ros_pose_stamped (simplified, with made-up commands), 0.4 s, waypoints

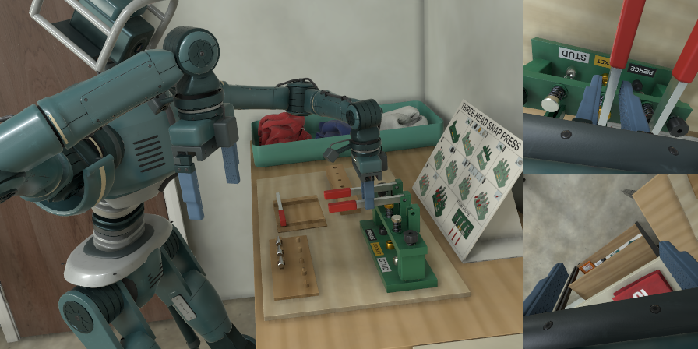R 383 -260 410, 0 0 -100, 0 100 0, 110. L 493 224 164, 0 0 -100, -41 91 0, 22. Base. Camera 763 -889 735, -40 83 -39, 92 38 -12
right_pose: {position: {x: 0.3834, y: -0.2602, z: 0.4098}, orientation: {x: 0.000, y: -1.000, z: -0.001, w: 0.001}}
right_gripper: {position: 0.1100}
left_pose: {position: {x: 0.4929, y: 0.2240, z: 0.1638}, orientation: {x: 0.211, y: -0.978, z: 0.001, w: 0.001}}
left_gripper: {position: 0.0215}
base: {forward: 0.0000, left: 0.0000, turn_left: 0.000}

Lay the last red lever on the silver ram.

left_pose: {position: {x: 0.4813, y: 0.2303, z: 0.1955}, orientation: {x: 0.237, y: -0.971, z: 0.001, w: 0.001}}
